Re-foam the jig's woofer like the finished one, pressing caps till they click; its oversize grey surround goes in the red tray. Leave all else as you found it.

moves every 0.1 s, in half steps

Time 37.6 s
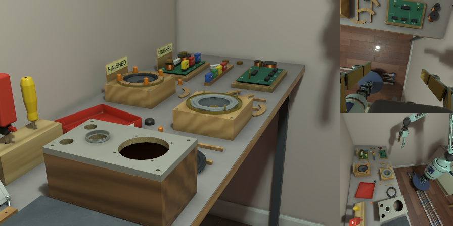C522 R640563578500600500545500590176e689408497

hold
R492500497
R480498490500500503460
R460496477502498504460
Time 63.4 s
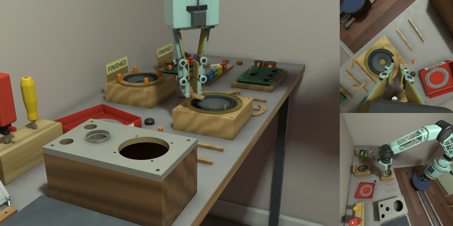C522 R511587512500600501405501470018e611456467

R497510500
hold
hold
R500498500499500502500
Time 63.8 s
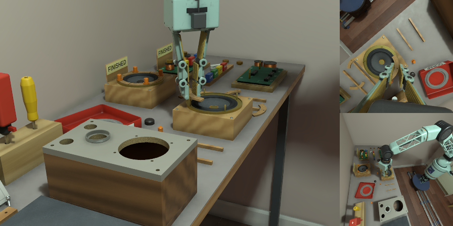C522 R511587512499600500405500469018e611457468

hold
hold
R501502498
R503504500500498500500
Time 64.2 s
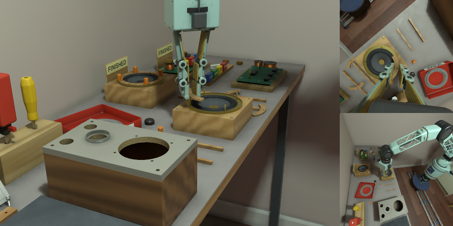C522 R511587512499600500405499469018e611456468

R504508498498496499500
R504510498497496500500
R503514500
R502514501500498500500
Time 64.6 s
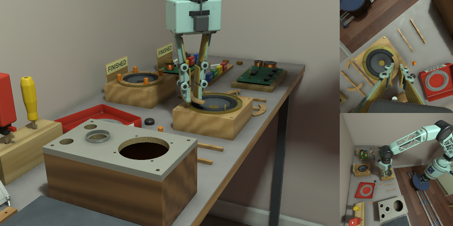C522 R512590512499600499406499467018e611457468

R500516500
R500516500
R500510500
R500508500
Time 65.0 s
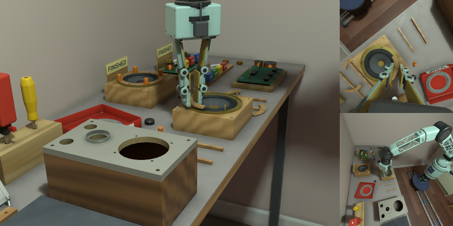C522 R512593512499600499406499466018e610458468

R500504500
hold
hold
R500502500500500500509
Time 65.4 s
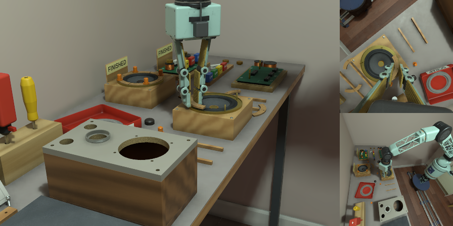C522 R512593512499600499406499466018e610459469

hold
hold
hold
R500500500
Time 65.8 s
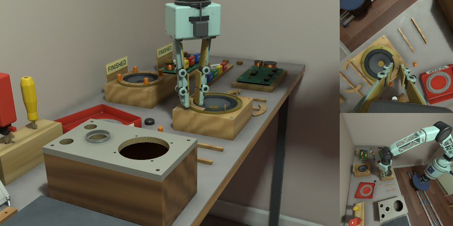C522 R512593512499600499406499466027e610459468

R500494500
R502482507500504500500
R506466515500510500500
R515462529500516500500
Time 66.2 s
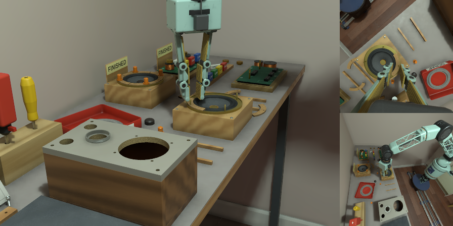C522 R513588514499600500404499471027e612457469

R525468544500524500500
R532480557498530499500
R537492568498532499500
R538500572500534500500
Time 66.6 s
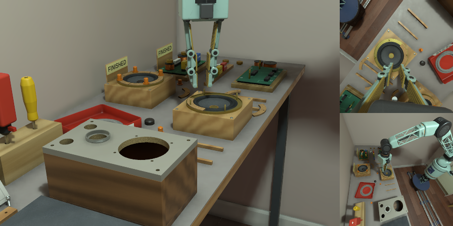C522 R520584527499600499400499493027e616454475

R538506572500534500500
R537508571501534498500
R537512571501534498500
R538514569501534498500
